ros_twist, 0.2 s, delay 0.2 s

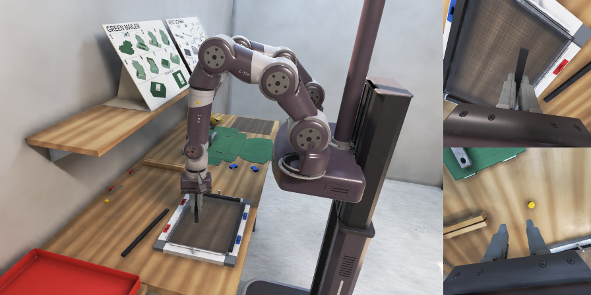R 461 -103 76, 0 0 -100, -99 16 0, 34. L 369 199 74, 0 0 -100, 94 35 0, 12. Base. Camera 114 945 681, 21 -87 -44, -97 -25 4

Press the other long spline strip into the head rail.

right_twist: {linear: {x: 0.000, y: -0.007, z: -0.001}, angular: {x: 0.02, y: 0.00, z: 0.00}}
right_gripper: {position: 0.034}
left_twist: {linear: {x: 0.001, y: -0.008, z: 0.001}, angular: {x: 0.02, y: 0.00, z: 0.00}}
left_gripper: {position: 0.000}
cmd_vel: {linear: {x: -0.017, y: 0.112}, angular: {z: -0.01}}
